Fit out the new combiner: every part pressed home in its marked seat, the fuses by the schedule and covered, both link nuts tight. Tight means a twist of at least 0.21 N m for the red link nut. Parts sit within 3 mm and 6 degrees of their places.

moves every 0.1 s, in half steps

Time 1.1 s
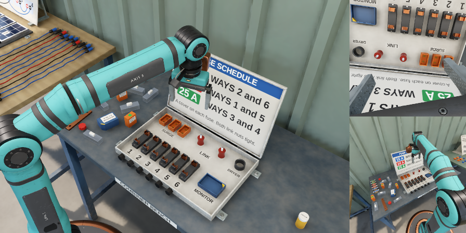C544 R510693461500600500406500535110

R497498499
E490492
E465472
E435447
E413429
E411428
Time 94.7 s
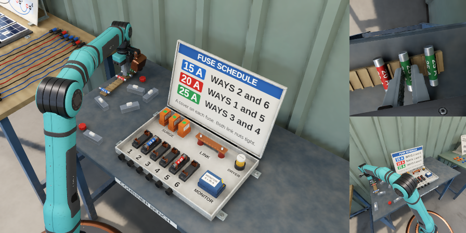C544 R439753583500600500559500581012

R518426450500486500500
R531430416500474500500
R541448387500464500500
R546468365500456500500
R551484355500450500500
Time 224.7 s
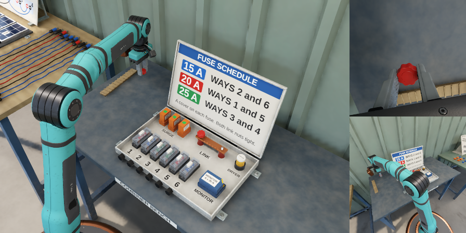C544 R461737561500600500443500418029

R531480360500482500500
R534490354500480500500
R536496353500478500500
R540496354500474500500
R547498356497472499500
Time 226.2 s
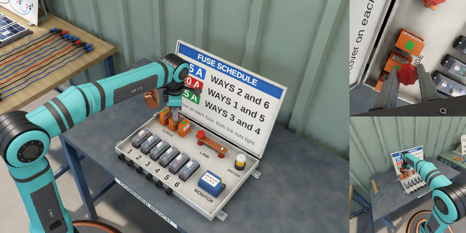C544 R500735487500600501501501400029

R617498405498472498500
R619496406498476498500
R621496408500480500500
R622498410500482500500
R621500411500486500500
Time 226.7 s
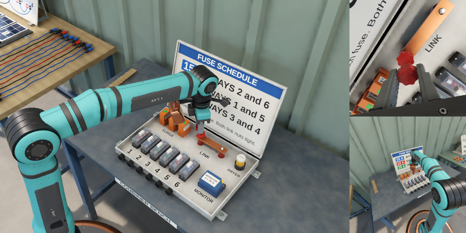C544 R522735470499600501517501401029

R617504413498488498500
R608512418498492498500
R586522435498494498500
R560528455
R534522475
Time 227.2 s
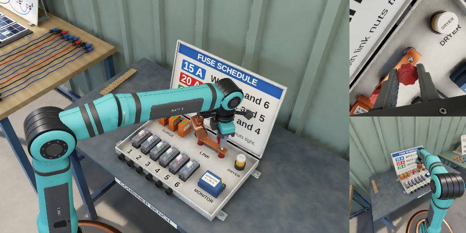C544 R540739457500600500522500402029

R515512489
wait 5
R496496499
hold
hold
R496506501
R494514501
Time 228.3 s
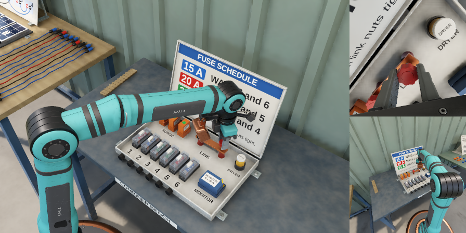C544 R541740456500600500522500402029

R494520501
R496520499500506500500
R496514499500538500500
R498506500500576500500
R496504499502610500500
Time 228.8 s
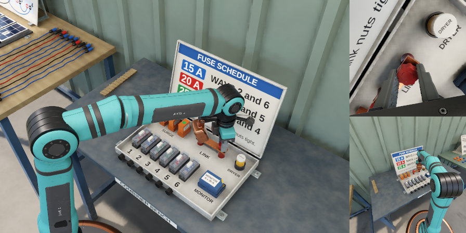C544 R541744456500600500507500400029

R496500500500626500500
R496500500500632500500
R496500499500634500500
R496500500500634500500
R496500501500628500500
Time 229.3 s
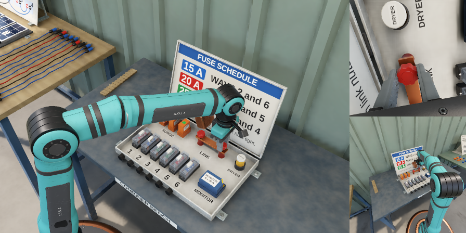C544 R541744456500600500430500429029

R494500500500594500500
R496500499500556500500
hold
hold
hold
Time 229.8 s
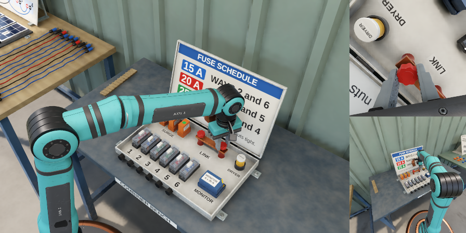C544 R541744456500600500407500463029

hold
R496498500500500500515
R496496500500492500500
R498496499500454500500
R497494497500418500500
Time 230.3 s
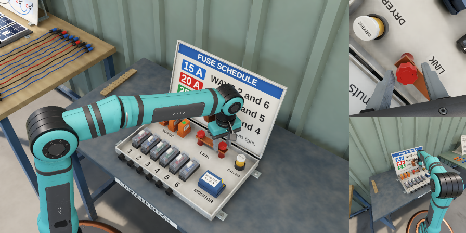C544 R541744456500600500409500458044

R493496492500420500500
R488496488500446500500
R496496479
R507498471
R511498463
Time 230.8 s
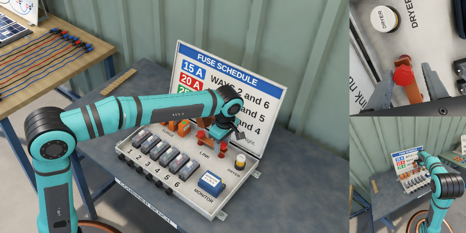C544 R541744454500600500429500429044

R504498456
R489498455
R472498455499500501500
R455496466
R449496483
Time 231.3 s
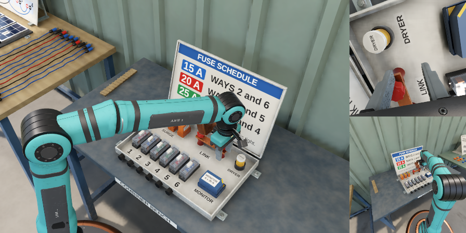C544 R540744446501600500429501430044

R453496505
R456496519
R462496530
R466496534
R476496541
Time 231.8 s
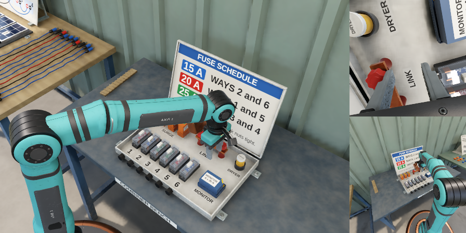C544 R532744448500600499429499429043

R486496542
R504496544
R520496540
R530496530
R535496519
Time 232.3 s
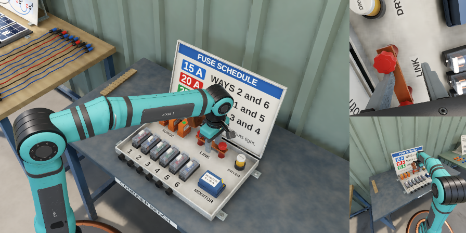C544 R533744456500600499430499429043

R538498502
R540498486
R537498472
R530498465
R523498461
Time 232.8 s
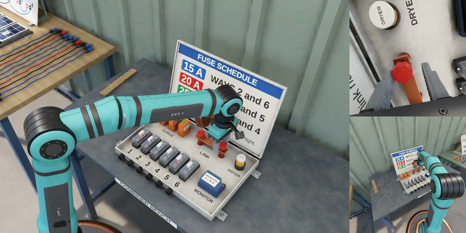C544 R540744455500600500430500429045

R512496455
R496496456
R479496456
R460496463
R452496478
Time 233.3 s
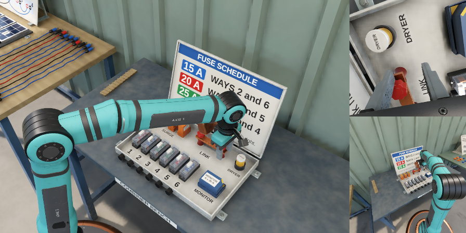C544 R541744447501600500429501430044

R450496496
R455496512
R458496526
R463496534
R470496538
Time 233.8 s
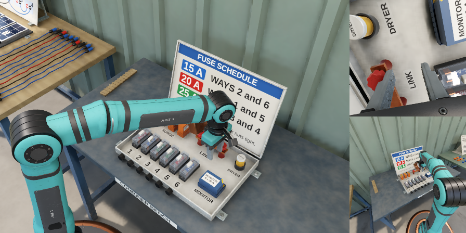C544 R532744448500600499429499429043

R480496542
R497496542
R513496541
R525496534
R532498524
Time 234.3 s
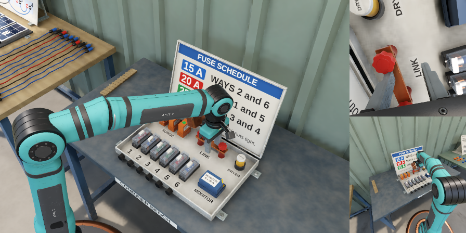C544 R532744456500600499429499429044

R535498507
R537498492
R537498477
R533498468
R526496461
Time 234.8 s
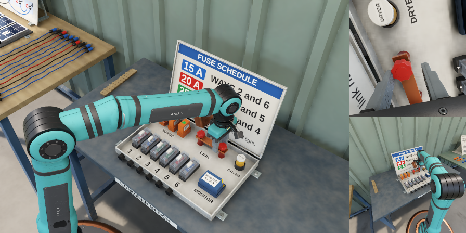C544 R539744455500600500430500429044

R517496458
R502496453
R485496456
R467496459
R455496469
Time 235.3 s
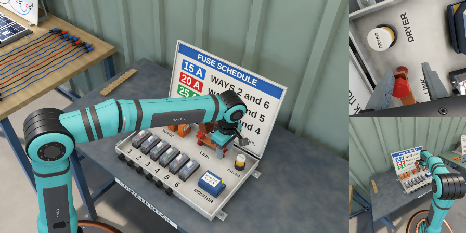C544 R542744447501600500429501430044

R452496489
R453496505
R456496522
R458496532
R461496537
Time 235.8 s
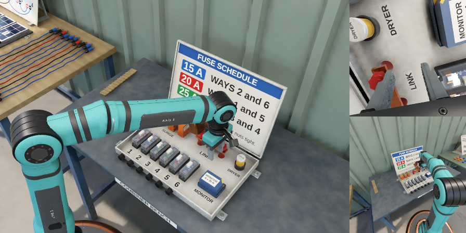C544 R533744447500600499429499430043

R462496541
R475496545
R494496548
R516498544
R533498538
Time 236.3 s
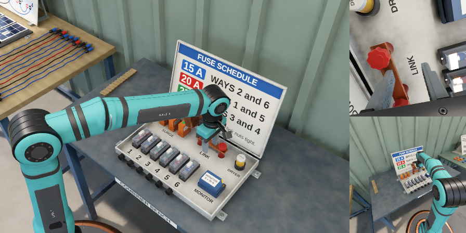C544 R530744456500600499429500429044

R542498525
R548496511
R548498492
R542496477501494499500
R530498476500464500500
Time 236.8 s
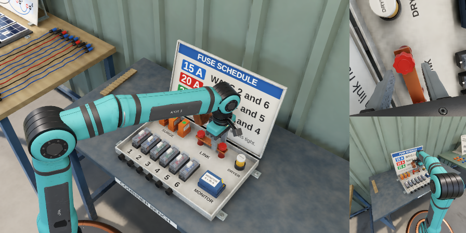C544 R539744458500600500430500429044

R516496485500426500500
R505496493500396500500
R500496497500388500500
R498498496500414500500
R497498499500448500500
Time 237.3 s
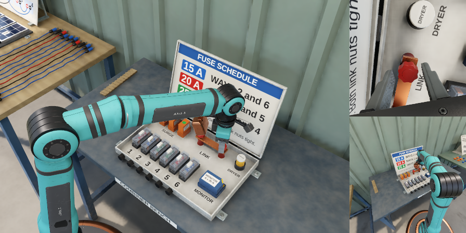C544 R541744456500600500479500402044

hold
hold
hold
hold
R498496498500464498500
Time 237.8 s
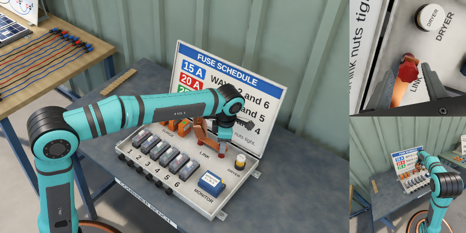C544 R541744456500600500489500401044

R498496498500432498500
R498496498500430500500
hold
hold
R498498500
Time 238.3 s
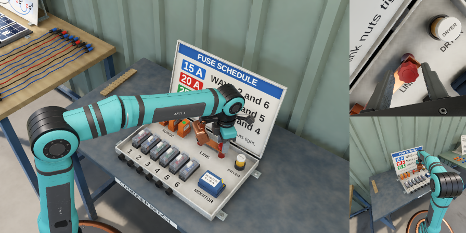C544 R541744456500600500521500402044

hold
hold
R498498500500522498460
R498498500500544498460
R498496500500564498460
R498496500500572500471
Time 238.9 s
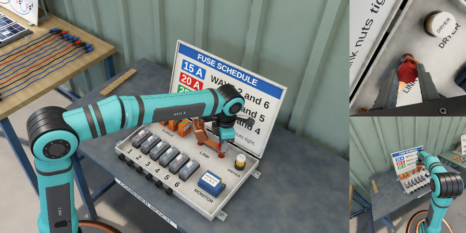C544 R541744456500600500505500400029

R498496500502576500500
R498496500502574500500
R498496500502562500500
R498496499500498500500
hold
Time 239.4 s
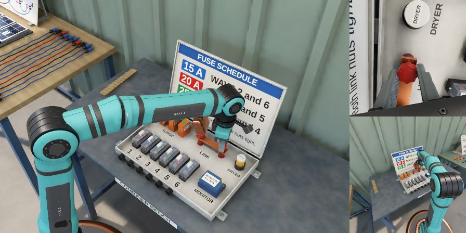C544 R541744456500600500467500406029

hold
hold
hold
R498496499500494500521
R498494499
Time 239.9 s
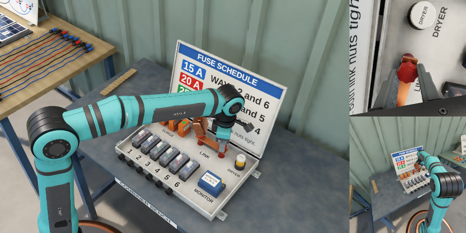C544 R541744456500600500476500403039

hold
R498490499
R498474499
R495454497
R489426490
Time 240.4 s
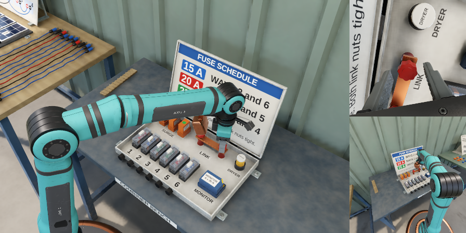C544 R541741456500600500478500403050

R481404480
R470392466
R461394458
R464412459
R470434466
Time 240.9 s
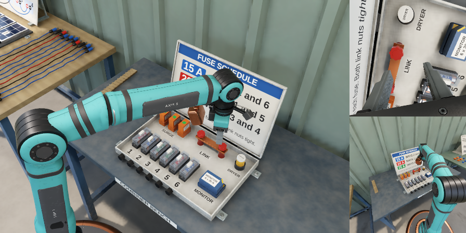C544 R536723450500600500478500403050

R481460478
hold
hold
hold
hold
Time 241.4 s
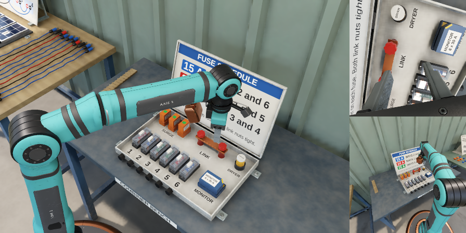C544 R534718448500600500478500403050

hold
hold
hold
hold
hold
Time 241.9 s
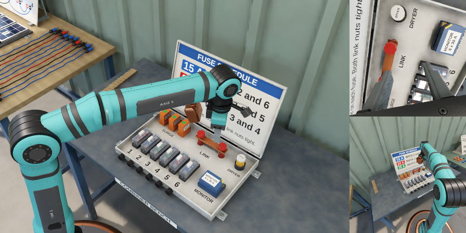C544 R534718448500600500478500403050

done
